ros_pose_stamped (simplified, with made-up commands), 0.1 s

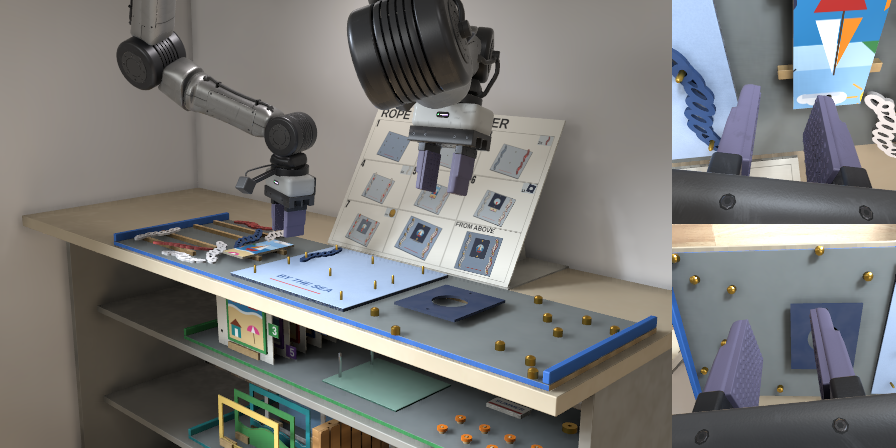R 106 -283 217, -26 -5 -97, -17 99 0, 36. L 231 180 61, 2 9 -100, 20 98 10, 33. Base. Camera -747 -977 415, 67 71 -22, 72 -69 0
right_pose: {position: {x: 0.1062, y: -0.2825, z: 0.2169}, orientation: {x: 0.084, y: -0.988, z: 0.012, w: 0.131}}
right_gripper: {position: 0.0361}
left_pose: {position: {x: 0.2310, y: 0.1801, z: 0.0613}, orientation: {x: 0.098, y: 0.994, z: 0.048, w: 0.006}}
left_gripper: {position: 0.0330}
base: {forward: 0.0000, left: 0.0000, turn_left: 0.000}

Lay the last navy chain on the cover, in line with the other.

right_pose: {position: {x: 0.1063, y: -0.2824, z: 0.2170}, orientation: {x: 0.084, y: -0.988, z: 0.012, w: 0.131}}
left_pose: {position: {x: 0.2106, y: 0.2391, z: 0.0670}, orientation: {x: 0.032, y: 0.995, z: 0.094, w: 0.008}}
base: {forward: 0.0000, left: -0.0001, turn_left: 0.000}
